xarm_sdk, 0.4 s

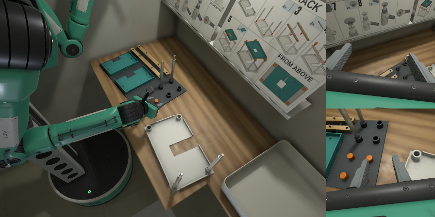R 407 -204 925, 75 30 -59, 38 -92 1, 45. L 556 155 1233, 75 -45 -48, -54 -84 -6, 110. Base. Camera 137 -609 1610, 34 44 -83, 84 -54 6
right.set_servo_cartesian([407.3, -204.1, 925.4, 179.4, -53.6, 22.9])
right.set_gripper_position(345)
left.set_servo_cartesian([556.4, 155.5, 1232.9, -173.0, -61.1, -39.1])
left.set_gripper_position(850)
base.move(0.0, 0.0, 0.0)

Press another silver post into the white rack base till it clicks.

right.set_servo_cartesian([462.3, -125.7, 923.3, 179.1, -53.6, 32.1])
left.set_servo_cartesian([556.1, 155.0, 1233.0, -173.0, -61.1, -39.2])
